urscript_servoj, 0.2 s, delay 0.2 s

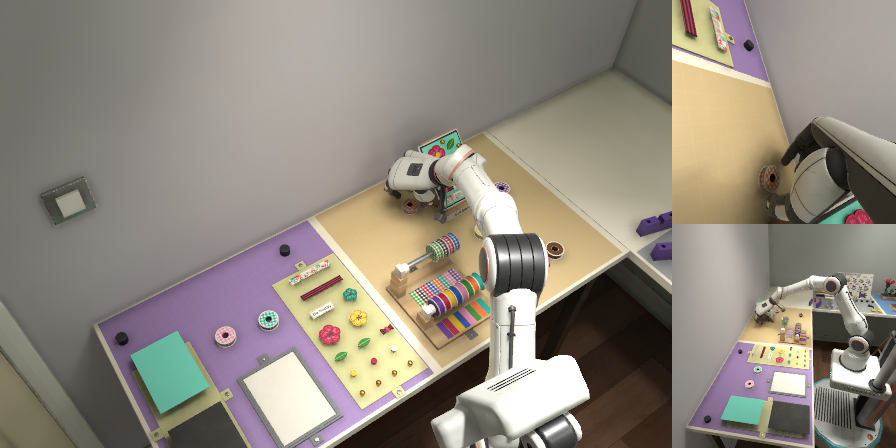R joints 24 33 85 35 40 -113, 772 -218 844, 25 -29 -92, 77 64 0, 33, tips 21 29 177, 21 104 178, 9 62 105, -14 57 94, -30 55 85. Torso joints 384. Base. Camera -205 461 2147, 58 -27 -77, -43 -90 0
servoj([0.4105, 0.5760, 1.4758, 0.6114, 0.6977, -1.9750])
rq_move(194)
set_thumb([0.021, 0.029, 0.177])
set_index([0.021, 0.104, 0.178])
set_middle([0.009, 0.062, 0.105])
set_ring([-0.014, 0.057, 0.094])
set_little([-0.030, 0.055, 0.085])
set_torso([0.384])
set_base([0.000, 0.000, 0.0000])

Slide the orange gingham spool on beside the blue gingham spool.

servoj([0.4105, 0.6018, 1.4926, 0.6704, 0.6625, -2.0246])
rq_move(213)
set_thumb([0.021, 0.036, 0.177])
set_index([0.021, 0.095, 0.178])
set_little([-0.030, 0.056, 0.084])
